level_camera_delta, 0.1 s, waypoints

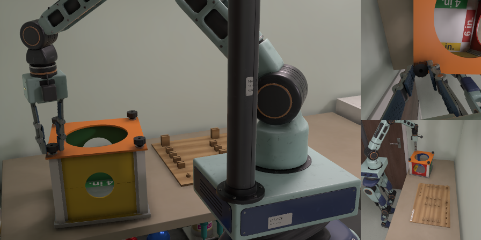R -339 455 1130, -2 100 2, 89 1 45, 31. Base. Camera 696, -1 33 94, 100 2 0

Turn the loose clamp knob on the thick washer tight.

R502500497497609500470 B500500500
